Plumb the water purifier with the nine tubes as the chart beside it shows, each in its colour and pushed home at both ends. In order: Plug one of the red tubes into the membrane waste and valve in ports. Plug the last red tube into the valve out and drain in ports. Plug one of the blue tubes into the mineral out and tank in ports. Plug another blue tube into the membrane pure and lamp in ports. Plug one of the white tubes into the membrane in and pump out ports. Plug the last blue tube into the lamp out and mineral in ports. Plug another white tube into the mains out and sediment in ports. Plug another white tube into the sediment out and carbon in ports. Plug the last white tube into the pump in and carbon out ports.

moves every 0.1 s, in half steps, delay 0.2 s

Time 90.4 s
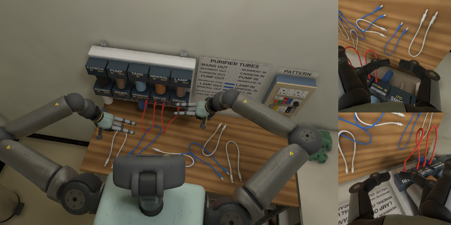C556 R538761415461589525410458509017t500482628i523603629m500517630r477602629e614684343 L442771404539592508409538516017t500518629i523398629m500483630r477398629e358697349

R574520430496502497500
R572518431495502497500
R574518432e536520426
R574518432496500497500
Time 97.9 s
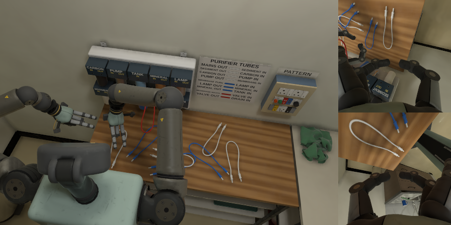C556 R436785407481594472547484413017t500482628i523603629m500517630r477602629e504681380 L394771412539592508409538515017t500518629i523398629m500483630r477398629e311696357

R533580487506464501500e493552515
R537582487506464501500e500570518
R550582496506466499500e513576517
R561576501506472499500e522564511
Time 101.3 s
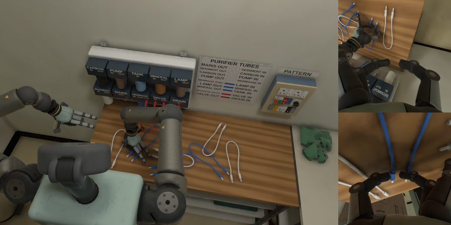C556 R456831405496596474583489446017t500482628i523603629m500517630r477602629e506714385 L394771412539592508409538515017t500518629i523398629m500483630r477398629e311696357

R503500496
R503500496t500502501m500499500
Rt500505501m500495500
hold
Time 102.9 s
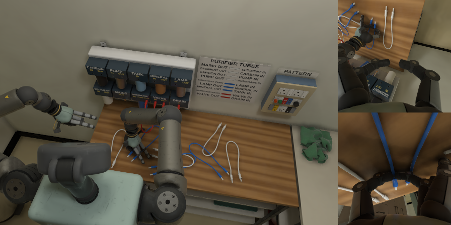C556 R456833404496597474583489445001t500488628i523594636m500507629r477590639e505716385 L394771412539592508409538515017t500518629i523398629m500483630r477398629e311696357

Rt500512493i500493504m500483489
Rt500514491i500493504m500480486
Rt500516490m500477484r500496502
Rt500517488i500493504m500475480r500495502
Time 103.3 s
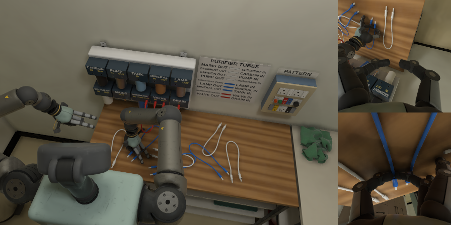C556 R456833404496597474583489445001t500489628i523590638m500507629r477583643e505716385 L394771412539592508409538515017t500518629i523398629m500483630r477398629e311696357

Rt500519486m500472477
Rt500520485i500493504m500471476r500497501
hold
hold
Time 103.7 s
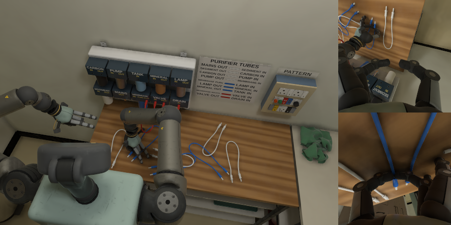C556 R456833404496597474583489445000t500489628i523589639m500507629r477579645e505716385 L394771412539592508409538515017t500518629i523398629m500483630r477398629e311696357

R500472498 L502500498494496499500t500504500m500497500
R494444499 L507502497489492496500t500506500m500495500
R471426500t500518487i500494503m500472478r500499501 L509504498485490493500t500505500
R449420498500504502500t500515490i500493503m500476483r500497502 L509506498481488492500
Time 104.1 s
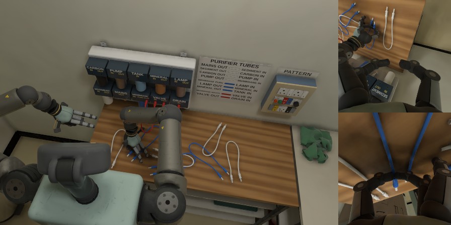C556 R456829404496597474583489445000t500490628i523584642m500507629r477578645e506714385 L394771412540592506409539512020t500520629i523398629m500482630r477398629e311696357

R449416501498518500500t500512492i500493503m500481487r500494502 L509506498479486492500
R464416505496530497500t500510494i500494503m500485491r500496501 L509506498479486492500
R484420509496536497500i500497502r500499500 L511506496481486492500
R498426510496536499500i500500501r500503499 L513506497481486492500
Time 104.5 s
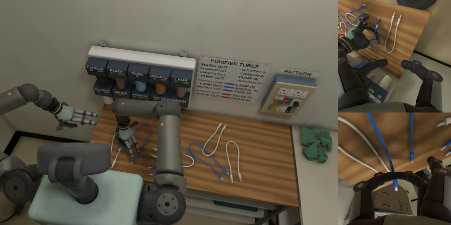C556 R446812405494596474578489438000t500489629i523577645m500507630r477574647e504705385 L396773412545589497411545497027t500523629i523398629m500478631r477398629e313697360

R502430511496536499500 L511506498479486492500
R502430509496536497500i500502499m500484490r500503499 L509506498479488492500
R500430508496536497500 L509506498481488492500
R500430510496536499500 L509506496481486492500
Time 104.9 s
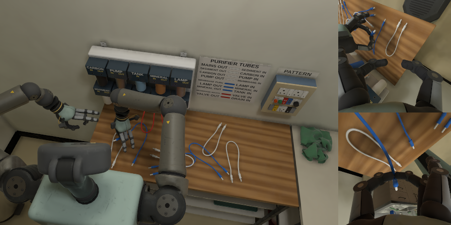C556 R444796408488596474557486419000t500489629i523576646m500507630r477575646e509698384 L398775412552585489415549481027t500523629i523398629m500478631r477398629e314698362

R500430510496538499500 L509506496479486492500
R503430507496538497500 L511506498479486492500
R502430509496536497500e508464489 L511506498479486492500
R500432508496536497500e505456487 L509506496479486492500
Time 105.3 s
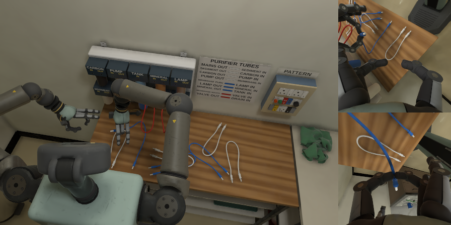C556 R444780410482595476532483407000t500489629i523577645m500507630r477577646e514693383 L400776412559579481421550465027t500523629i523398629m500478631r477398629e314699364

R500430508498536498500e507456485 L509506496482486490500
R500428508498536500500e507464487 L509506498482486490500
R500430508496536499500e501462486 L509506496479486492500
R502430509496536497500e499460484 L511506498479486492500
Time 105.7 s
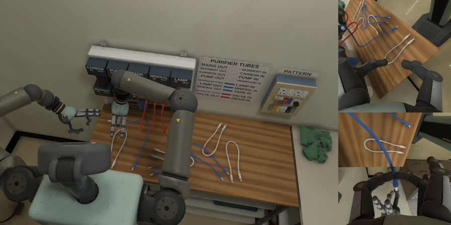C556 R444765413478596480505481402000t500489629i523577645m500507630r477577646e517684380 L402778412566571477429549449027t500523629i523398629m500478631r477398629e315702365

R502430509496536497500e497462483 L511506498479486492500
R500430508496538499500e496458481 L509508496479486492500
R500430508496538497500e493462482 L509506496481486492500
R501432506496536497500e492462482 L509506496481486492500
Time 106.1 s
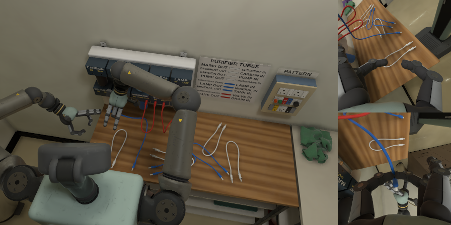C556 R443750415474595485477478405000t500489629i523577645m500507630r477577646e519676376 L404779412573562473438544435027t500523629i523398629m500478631r477398629e315705366

R500430508496536497500e488458477 L511506496479486492500
R500430508496536497500e486462479 L511506496479486492500
R500432508496536497500e483462476 L509506496481486492500
R500430508498536498500e479460475 L509508496482486490500
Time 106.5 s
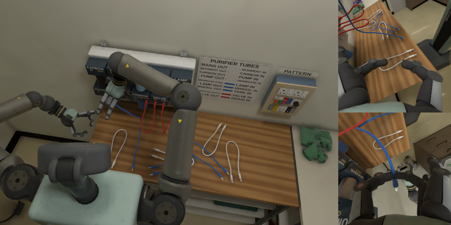C556 R443735418472596490451477416000t500489629i523577645m500507630r477577646e518666371 L406781411580553472448536423027t500523629i523398629m500478631r477398629e315709365

R500430508498536498500e475458472 L511506496480486490500
R501430506496536499500e471460471 L511506498479486492500
R501430506496536499500e465462470 L509506496479486492500
R500432508496536497500e459464469 L509506496481486492500
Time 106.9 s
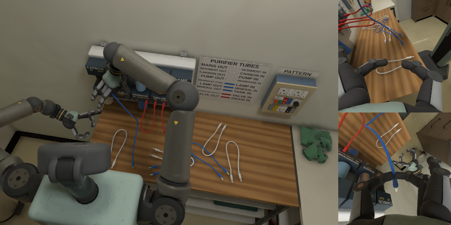C556 R443720420472596496429476434000t500489629i523577645m500507630r477577646e515657365 L408783411586543473459527413027t500523629i523398629m500478631r477398629e314712364

R500430508496536497500t500512492m500483488e455466470 L509506496481486492500
R500430508498536498500t500514491m500480486e451470471 L509506496480486490500
R500430508498538498500t500513491e443474472 L511506496480486490500
R501434506496536497500t500510493i500499500m500484490e437478470 L511506496481486492500
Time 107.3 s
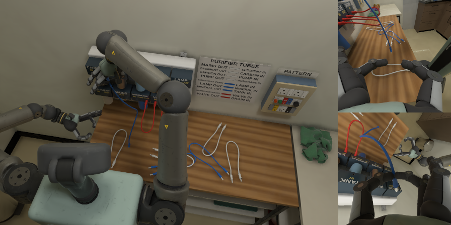C556 R442704423473596501413476456000t500489629i523577645m500507630r477577646e507648358 L410784411591534476470515406027t500523629i523398629m500478631r477398629e313717363

R501448504496528497500t500511492m500483488 L509504498485490495500
R502464502498518498500t500513491i500501500m500480486 L505504497489492496500
R502482500500510500500t500515489m500477482
R504494499t500517487m500475479
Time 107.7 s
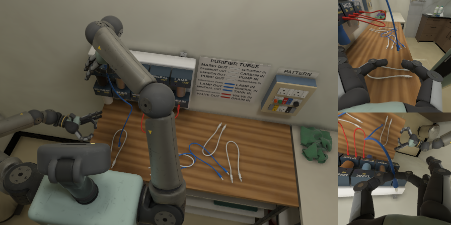C556 R442691425475597506405477479000t500489629i523576645m500507631r477577646e496643352 L411786411595526480479504402027t500523629i523398629m500478631r477398629e313720362

Rt500519486m500472477 L505498497
Rt500520484m500470473
hold
hold
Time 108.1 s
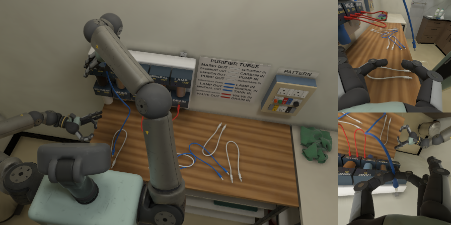C556 R442690425475597506404477482000t500490629i523578645m500507631r477577646e493643351 L412786411595525481480503402027t500523629i523398629m500478631r477398629e312721361

hold
hold
R505500495 L500500498
hold
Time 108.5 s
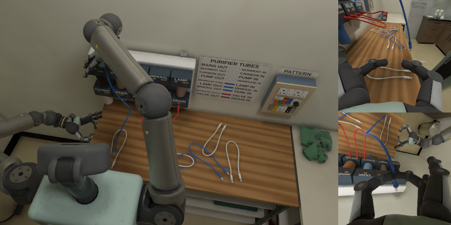C556 R442690425475597506404477482000t500491629i523578645m500507631r477577646e493643351 L412786411595525481480503402027t500523629i523398629m500478631r477398629e312721361

hold
hold
hold
hold
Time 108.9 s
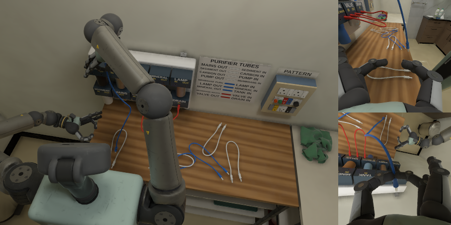C556 R442690425475597506404477482000t500491629i523578645m500508631r477577646e494643351 L411786411595525481480503402027t500523629i523398629m500478631r477398629e312721361

hold
hold
hold
hold
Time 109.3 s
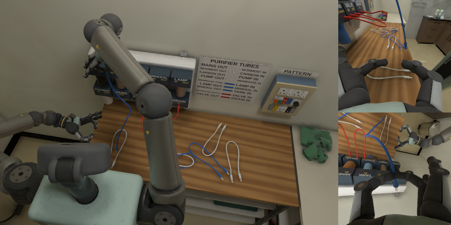C556 R442690425475597506404477482000t500490629i523578645m500508631r477577646e494643351 L411786411595525481480503402027t500523629i523398629m500478631r477398629e312721361

hold
hold
hold
hold
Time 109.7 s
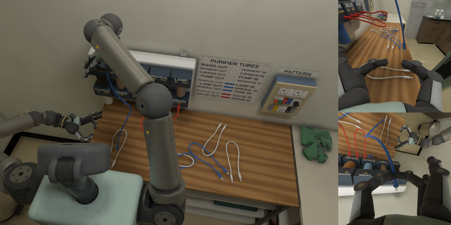C556 R442690425475597506404477482000t500490629i523578645m500508631r477577646e494643351 L411786411595525481480503402027t500523629i523398629m500478631r477398629e312721361

hold
hold
hold
hold
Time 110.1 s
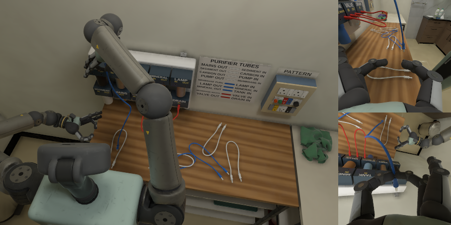C556 R442690425475597506404477482000t500490629i523578645m500508631r477577646e494643351 L411786411595525481480503402027t500523629i523398629m500478631r477398629e312721361

hold
hold
hold
hold
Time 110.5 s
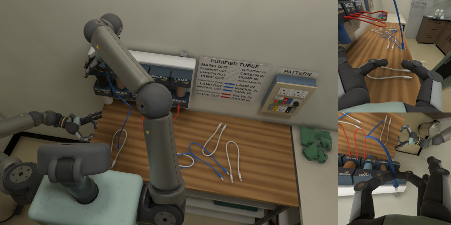C556 R442690425475597506404477482000t500490629i523578645m500508631r477577646e494643351 L411786411595525481480503402027t500523629i523398629m500478631r477398629e312721361

hold
hold
hold
hold
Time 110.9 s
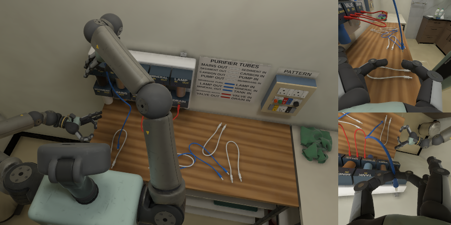C556 R442690425475597506404477482000t500490629i523578645m500508631r477577646e494643351 L411786411595525481480503402027t500523629i523398629m500478631r477398629e312721361

L519502488494500501500
L539508478489500502500
L558514469485502503500
L569516465483502505500
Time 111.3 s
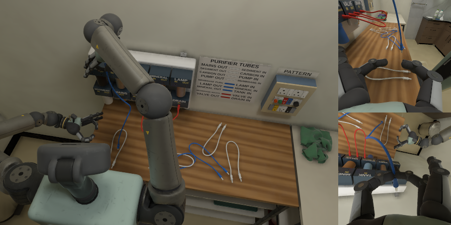C556 R442690425475597506404477482000t500490629i523578645m500508631r477577646e494643351 L414787409595525480480500402027t500523629i523398629m500478631r477398629e313722361

L573518462480502506500e527514536
L567518463481502504500
L553512470487502503500
L535508479491502502500
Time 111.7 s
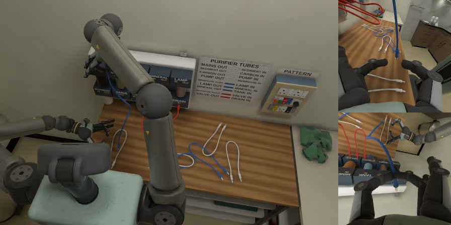C556 R442690425475597506404477482000t500490629i523578645m500508631r477577646e494643351 L429791402594525475478486403027t500523629i523398629m500478631r477398629e317725367

R501498494 L519504490496500501500
L507500495
L503498496
hold
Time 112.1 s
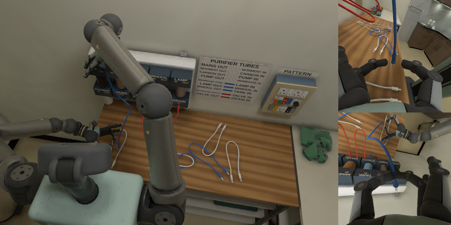C556 R442690425475597506404477482000t500491629i523578645m500508631r477577646e494643351 L435793399593524473478480405027t500523629i523398629m500478631r477398629e321728371

hold
hold
L517502495500500502500
L534504495
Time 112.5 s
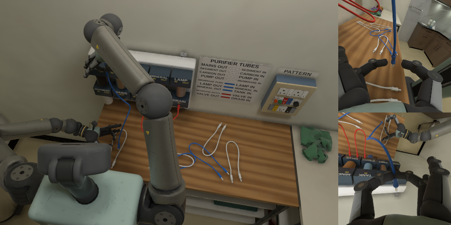C556 R442690425475597506404477482000t500491629i523578645m500508631r477577646e494643351 L435793399593524473478480405027t500523629i523398629m500478631r477398629e321728371

L536506493
L530504492t500498500m500502500
L522502492t500497500i500500501m500503499
L514502493t500495499i500504503m500506498r500504503
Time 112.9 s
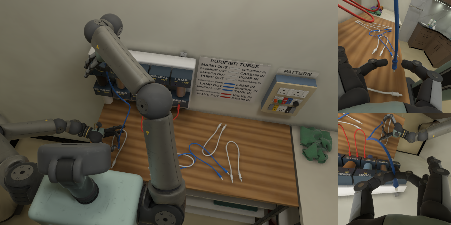C556 R442690425475597506404477482000t500491629i523578645m500508631r477577646e494643351 L441795398593525473478479405027t500523629i523398629m500478631r477398629e323730374

Lt500499500i500501500m500501500r500500499
Li500499499m500499501r500499499
Lm500500501
Lt500497501m500504501
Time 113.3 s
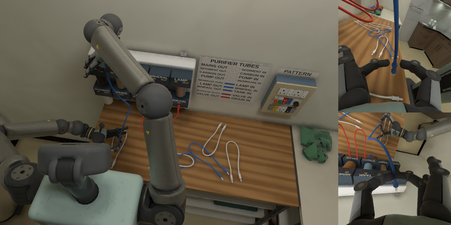C556 R442690425475597506404477482000t500491629i523578645m500508631r477577646e494643351 L444795397593525473478479405021t500520628i523402633m500482630r477400631e325731375

Lt500495500i500497497
Lt500495500m500505500
Lt500496500m500505500
Lt500497500m500505500
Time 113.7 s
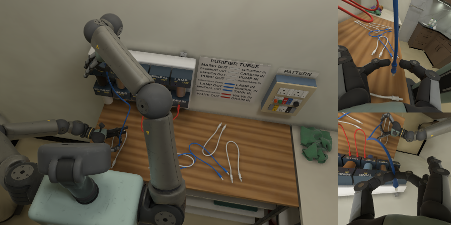C556 R442690425475597506404477482000t500491629i523578645m500508631r477577646e494643351 L444795397593525473478479405016t500518629i523400631m500484631r477397629e325731375

Lt500497500m500505500
Lt500496500m500505500
Lt500498498i500497497m500505497
Lt500492495i500500499m500514491r500505504
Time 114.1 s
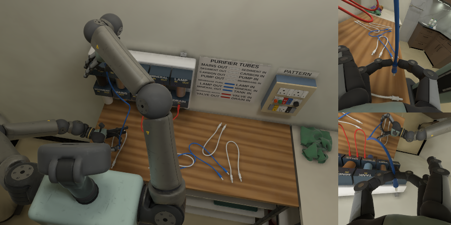C556 R442690425475597506404477482000t500491629i523578645m500508631r477577646e494643351 L444795397593525473478479405008t500515629i523401632m500489631r477398629e325731375

Lt500490494i500504503m500516490r500506505
Li500505504r500506505
Li500505503m500515491r500506505
Lt500490494i500503502m500516489r500506505
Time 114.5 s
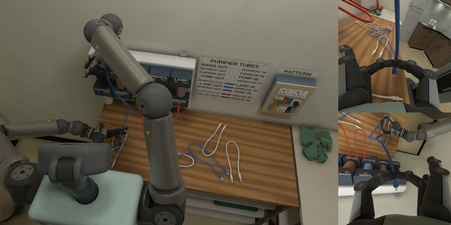C556 R442690425475597506404477482000t500491629i523578645m500508631r477577646e494643351 L444795397593525473478479405001t500512628i523406636m500493630r477402633e325731375

Lt500489494m500517489r500507505
Li500499499m500517488r500507504
Lt500488493m500518488r500507504
Lm500519487r500507504
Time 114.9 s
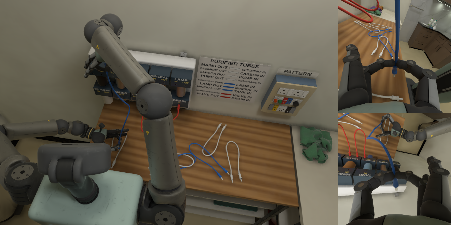C556 R442690425475597506404477482000t500491629i523578645m500508631r477577646e494643351 L444795397593525473478479405001t500512628i523413641m500493630r477409638e325731375

Li500497498r500507504
Lt500487492m500520486r500506503
Lm500521485
Lr500503501
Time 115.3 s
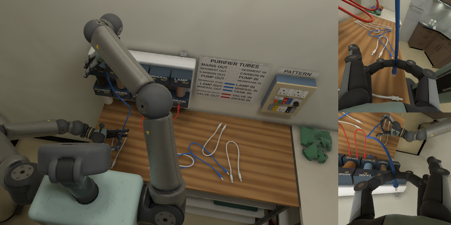C556 R442690425475597506404477482000t500491629i523578645m500508631r477577646e494643351 L444795397593525473478479405001t500511628i523415643m500493630r477418643e325731375

Lt500486491m500522484r500503501
hold
Lm500523483
R505500495 L502496498502502500500t500485490m500524482
R516506493500502500500 L497480504508506502500
R528514492500504502500 L492462511516510503500t500484489m500525481
R541520490499504504500 L487444516523516505500m500525480
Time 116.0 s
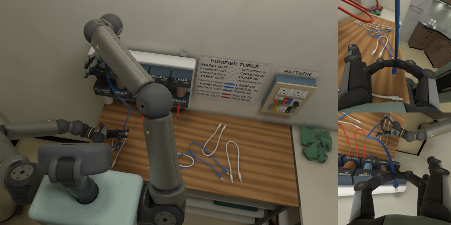C556 R442690425475597506404477482000t500491629i523578645m500508631r477577646e494643351 L444795397593525473478480405000t500511628i523415642m500493630r477423645e325731375

R550524488499506504500e573500501 L484434519527520506500m500526480e498444510
R552524486499506504500 L481428523529520506500t500483488m500527478e499442512
R550524486499506504500 L484430519531520507500t500482487m500528477e502442509
R548528487499506504500 L486432519531520507500t500481486m500529475
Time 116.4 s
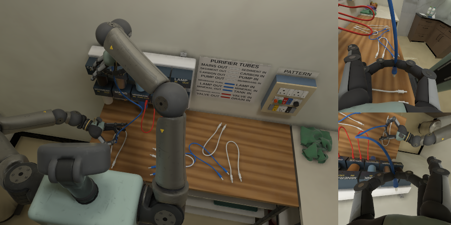C556 R450695424474596507404475485000t500491629i523578645m500508631r477577646e508643351 L440784401589532468468494406000t500511628i523415642m500493630r477423645e324722376

R548528487499506504500 L488436520529520506500
R550528488499506504500 L492438521529522506500
R551528490499506504500 L494442519531522507500
R549528490499508504500 L496444518529520506500
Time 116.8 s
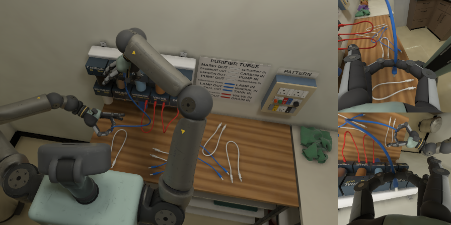C556 R460701422471595508405472490000t500491629i523578645m500508631r477577646e523645351 L437769406582545464454513412000t500511628i523415642m500494630r477423645e324710377

R548530487499508504500 L499444516529520506500
R548530487499508504500 L501446516531520507500
R548532487499506504500 L501450516529522506500e528440512
R545534489499508504500 L503452515529522506500
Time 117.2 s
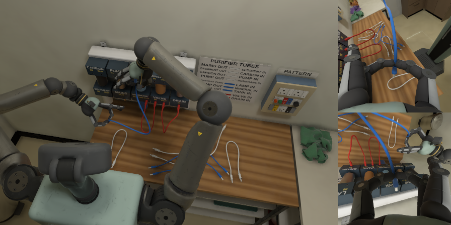C556 R471708420469595509405469495000t500490629i523578645m500508631r477577646e537650350 L435757410574557463440530426000t500511628i523415642m500494630r477423645e327700379

R545534489499508504500 L507452516531520507500
R541534488499508504500e546524487 L509456514530520504500
R539538490499510506500 L509456514530520504500
R535542491499510506500 L512460513529520506500
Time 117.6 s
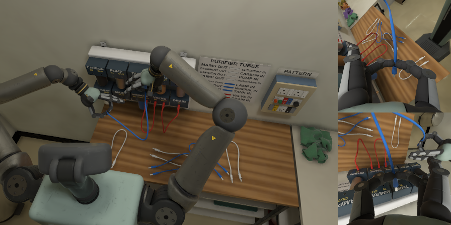C556 R481715418466594510406466501000t500490629i523578645m500508631r477577646e549656348 L435747414565568467428542444000t500511628i523414642m500494630r477423645e333687381

R532546492499510506500 L515462515531520507500
R526548495501510506500 L518464514531520507500
R519552498499512506500 L516466512529520506500
R513550507499512506500 L518468512529520506500
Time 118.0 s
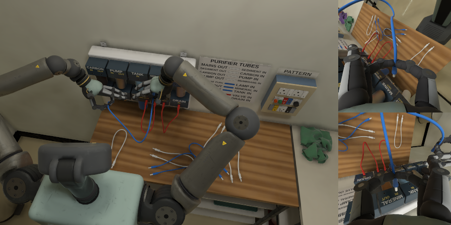C556 R488725417463592512408462508000t500490629i523578645m500508631r477577646e559663345 L438738418558577474419549467000t500511628i523414642m500494630r477423645e339677381

R513546517501510506500 L520470512530520504500
R512538529501508506500 L520472510530520504500e534460493
R512528539499506504500 L522474511531520507500
R513516548500504502500 L526476512531520507500
